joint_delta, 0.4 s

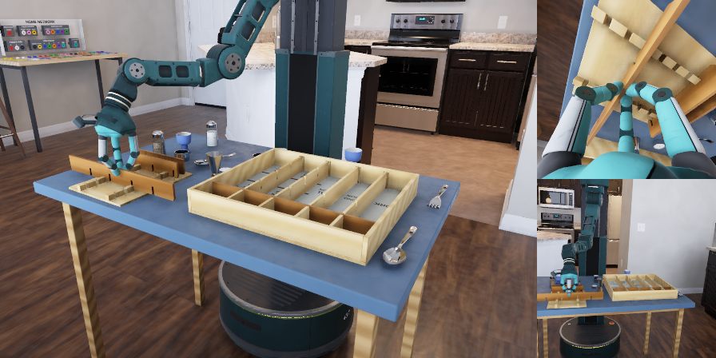R joints 18 26 69 17 -58 153, 572 -135 53, 0 0 -100, -100 -7 0, 0, tips 0 -13 153, 5 3 149, -5 3 151. Torso joints 695. Base. Camera 1150 767 415, -75 -56 -36, -60 80 1

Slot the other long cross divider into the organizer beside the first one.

R486524575494371466538t500533477i468482468m534480465
